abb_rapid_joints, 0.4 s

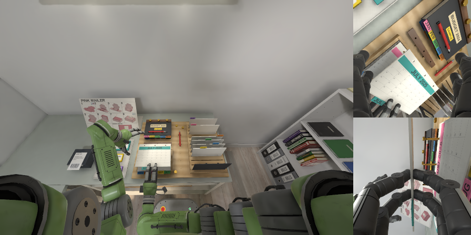R joints -90 -2 13 60 55 110 74, 330 139 142, 100 0 0, 0 -1 -100, 0, tips 19 -6 145, 18 6 145, -18 6 145, -18 -6 145. L joints 20 -29 58 91 147 136 -100, 450 255 220, 30 -21 -93, 75 -54 37, 126, tips 18 74 147, 18 -74 147, -18 -74 147, -18 74 147. Torso joints 820. Base. Camera 108 2 861, 63 -1 -77, -1 -100 0
T_ROB_R: MoveAbsJ [-90.3,-2.1,12.6,59.8,54.5,110.2,73.7], vmax, fine, tool0;
T_ROB_R: g_MoveTo 0.0;
T_ROB_R: Set_thumb [18.5,-6.1,144.9];
T_ROB_R: Set_index [18.4,6.1,145.3];
T_ROB_R: Set_middle [-18.4,6.1,145.1];
T_ROB_R: Set_ring [-18.4,-6.0,145.4];
T_ROB_L: MoveAbsJ [20.3,-29.2,58.4,91.4,147.3,136.3,-99.8], vmax, fine, tool0;
T_ROB_L: g_MoveTo 126.1;
T_ROB_L: Set_thumb [18.4,74.0,146.6];
T_ROB_L: Set_index [18.4,-74.1,146.5];
T_ROB_L: Set_middle [-18.4,-74.1,146.5];
T_ROB_L: Set_ring [-18.4,74.1,146.5];
Set_torso [819.5];
Set_base [0.0,0.0,0.0];

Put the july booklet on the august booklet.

T_ROB_R: MoveAbsJ [-90.5,2.3,9.8,54.1,54.0,110.7,77.5], vmax, fine, tool0;
T_ROB_R: Set_thumb [18.5,23.4,124.4];
T_ROB_R: Set_index [18.4,-35.9,111.4];
T_ROB_R: Set_middle [-18.4,-35.5,111.5];
T_ROB_R: Set_ring [-18.4,35.7,111.6];
T_ROB_L: MoveAbsJ [20.4,-29.2,58.4,91.4,147.3,136.3,-99.8], vmax, fine, tool0;
